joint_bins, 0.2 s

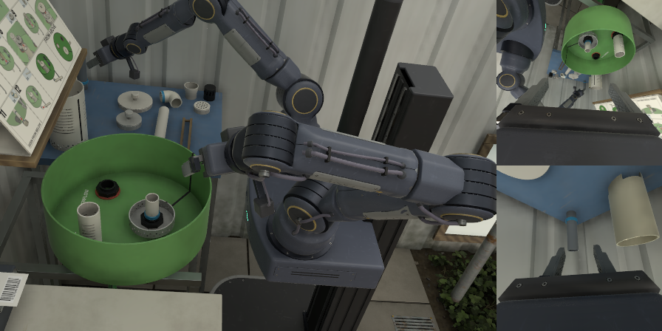R joints -6 49 -44 81 -17 1 34, 659 -488 935, 63 -44 -64, 57 82 0, 51. L joints -36 -33 -35 107 1 85 -68, 274 271 1182, 26 -63 -73, 93 38 0, 110. Torso joints 507. Base. Camera 307 965 1749, -9 -77 -63, -99 1 13

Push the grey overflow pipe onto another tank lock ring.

176 128 179 99 109 132 104 118 128 128 128 128 128 128 128 255 128 128 128 128
